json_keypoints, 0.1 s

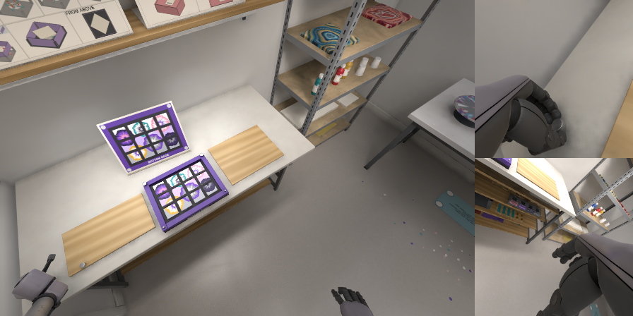R 213 -319 182, 0 -16 -99, 98 18 -3, 96, tips 15 -12 123, 26 105 124, 5 106 125, -16 106 122, -40 102 103. L 81 765 17, 2 5 -100, 26 -97 -5, 19, tips 15 -30 124, 22 -64 125, 5 -64 125, -11 -40 66, -27 -38 60. Base. Camera 228 14 956, 52 11 -85, 21 -98 0
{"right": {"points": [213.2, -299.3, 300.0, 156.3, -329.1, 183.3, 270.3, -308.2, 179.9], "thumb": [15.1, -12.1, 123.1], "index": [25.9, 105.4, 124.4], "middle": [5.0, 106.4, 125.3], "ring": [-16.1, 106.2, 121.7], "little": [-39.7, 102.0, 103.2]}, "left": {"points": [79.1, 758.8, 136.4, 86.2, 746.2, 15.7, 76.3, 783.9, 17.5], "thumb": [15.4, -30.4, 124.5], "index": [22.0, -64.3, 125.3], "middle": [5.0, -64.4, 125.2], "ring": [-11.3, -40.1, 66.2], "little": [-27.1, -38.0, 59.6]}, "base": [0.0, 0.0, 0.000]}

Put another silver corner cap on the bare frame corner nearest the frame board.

{"right": {"thumb": [15.0, -12.0, 123.1], "ring": [-16.1, 106.2, 121.8]}, "left": {"points": [79.6, 758.8, 136.1, 86.3, 747.9, 15.5, 77.1, 782.6, 17.2], "thumb": [15.4, -34.7, 123.5], "index": [21.8, -61.7, 125.3], "middle": [5.0, -62.8, 124.7], "ring": [-11.4, -40.0, 65.3], "little": [-27.2, -38.0, 59.6]}, "base": [0.3, 0.0, 0.000]}
